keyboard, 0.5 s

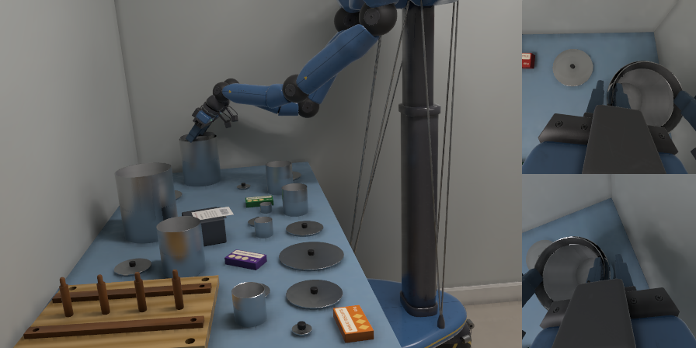R -279 372 2116, -63 76 13, 17 -3 99, 24. L -304 371 1964, -64 76 11, 20 3 98, 21. Base. Camera 574, -2 27 96, 100 8 0

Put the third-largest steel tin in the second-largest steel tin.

R> f24 x7 L> d1 f24 w1 x4
